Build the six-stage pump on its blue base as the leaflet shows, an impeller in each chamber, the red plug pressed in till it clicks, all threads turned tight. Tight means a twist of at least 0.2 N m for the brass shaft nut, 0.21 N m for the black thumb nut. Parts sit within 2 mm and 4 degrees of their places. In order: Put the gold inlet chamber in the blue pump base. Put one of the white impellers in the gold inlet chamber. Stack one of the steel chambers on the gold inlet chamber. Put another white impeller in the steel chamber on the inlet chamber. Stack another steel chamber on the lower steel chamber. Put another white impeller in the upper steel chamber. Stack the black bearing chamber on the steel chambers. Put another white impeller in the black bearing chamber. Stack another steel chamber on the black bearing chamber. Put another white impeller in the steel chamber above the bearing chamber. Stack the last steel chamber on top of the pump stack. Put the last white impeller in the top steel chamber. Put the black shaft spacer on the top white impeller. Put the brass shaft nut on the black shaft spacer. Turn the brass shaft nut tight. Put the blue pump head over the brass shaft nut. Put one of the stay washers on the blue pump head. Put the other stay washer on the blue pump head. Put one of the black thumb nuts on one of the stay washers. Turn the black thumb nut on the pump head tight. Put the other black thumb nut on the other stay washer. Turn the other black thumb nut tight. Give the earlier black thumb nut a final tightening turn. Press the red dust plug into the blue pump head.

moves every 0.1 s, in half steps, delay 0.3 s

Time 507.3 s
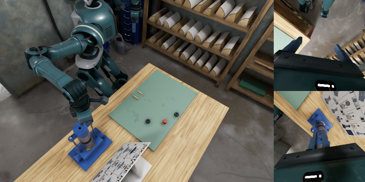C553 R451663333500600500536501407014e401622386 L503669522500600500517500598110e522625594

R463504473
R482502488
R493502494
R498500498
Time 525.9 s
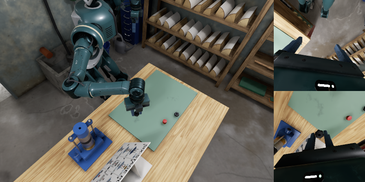C553 R503689360500600500596500526028e433654373 L503669521500600500517500598110e522625594

R413420456500506500500e441414528
R409434449e442402538
R406446442500504502500e453422539
R402466435e461460528
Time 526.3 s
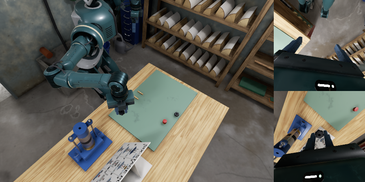C553 R483669350500600500598500521028e415633377 L503669521500600500517500598110e522625594

R401484429
R400498425
R400504423
R404506425
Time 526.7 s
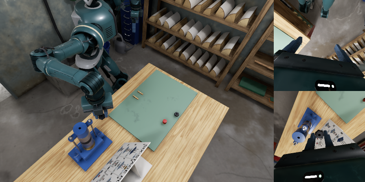C553 R465661338500600500598500520028e408622383 L503669522500600500517500598110e522625594

R413508432
R437508449
R462504469
R483502486
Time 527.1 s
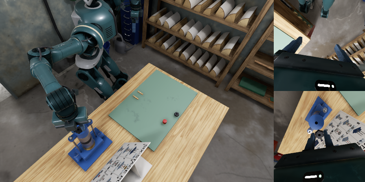C553 R442661321500600500598500520028e405623384 L503668521500600500517500598110e522625594

R495502495
hold
hold
R500500500
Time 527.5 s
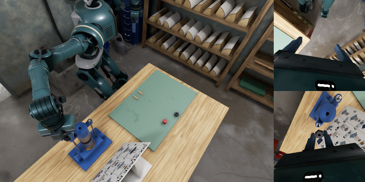C553 R436662317499600500598501520028e406623383 L503669521500600500517500598110e522625594

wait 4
R497508514
R494516525
R495520523
R497524512
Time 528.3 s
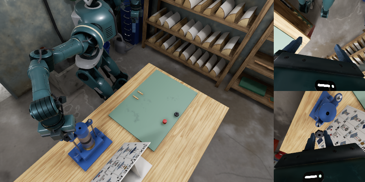C553 R436663317499600500598501520028e405623384 L503669521500600500517500598110e522625594

R499524504
R500520502
R500514500
R500512500
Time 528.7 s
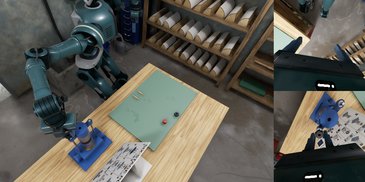C553 R435668321499600500598501520028e401624386 L503669521500600500517500598110e522625594

R500510500
hold
R500502498
hold
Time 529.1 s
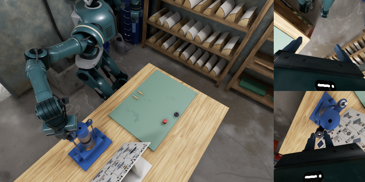C553 R435670321499600500598501520028e400625386 L503669521500600500517500598110e522625594

hold
R500502500500522500500
R500502500500550500500
R500502500500580500500
R500502498500604500500
R500502498500614500500
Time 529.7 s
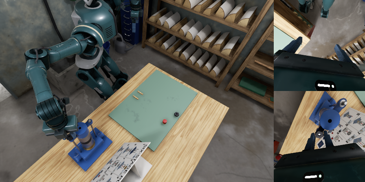C553 R435670321499600500600501509028e400624386 L503669521500600500517500598110e522625594

R500502500500618500500e499494504
R500502500500618500500
R500502500500618500500
R500502500500618500500
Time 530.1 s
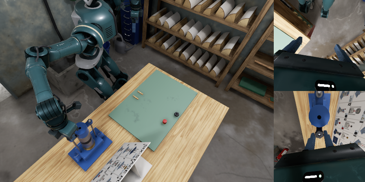C553 R435670321499600500579501439028e401622387 L503669522500600500517500598110e522625594

R500502500500616500500
R500502500500618500500
R500502500500618500500
R500502500500618500500
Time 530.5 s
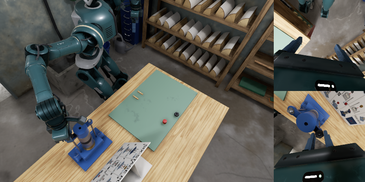C553 R435670321500600500504500400028e402619387 L503669521500600500517500598110e522625594

R500502500500618500500
R500502500500618500500
R500502500500618500500
R500502500500616500500
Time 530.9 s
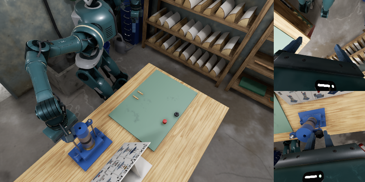C553 R435670321500600500427500432028e404614389 L503669521500600500517500598110e522625594

R500502500500616500500e514484503
R500502500500618500500
R500502500500618500500
R500504500500618500500
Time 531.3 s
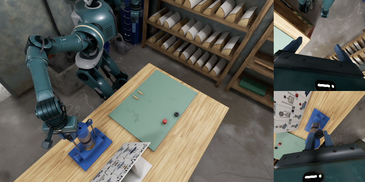C553 R435670321500600500401500512028e407610390 L503669521500600500517500598110e522625594

R500502500500618500500
R500502500500618500500
R500502500500618500500
R500500500500618500500
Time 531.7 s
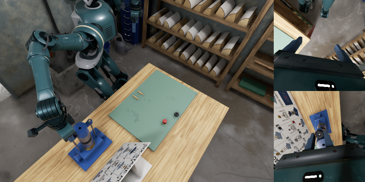C553 R435670321500600499436500577028e410607391 L503668522500600500517500598110e522625594

R500500500500618500500e526484504
R500498500500618500500
R500496500500614500500
R500496498500590500500
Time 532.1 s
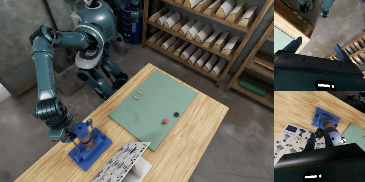C553 R435670321499600500527501596028e417601392 L503669521500600500517500598110e522625594

R500496498500564500500
R500496498500534500500
hold
R500496500498502500500
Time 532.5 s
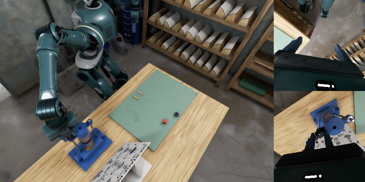C553 R435670321499600500585501553028e423599393 L503669521500600500517500598110e522625594

hold
hold
R500496498500476500510
R500496498500450500506
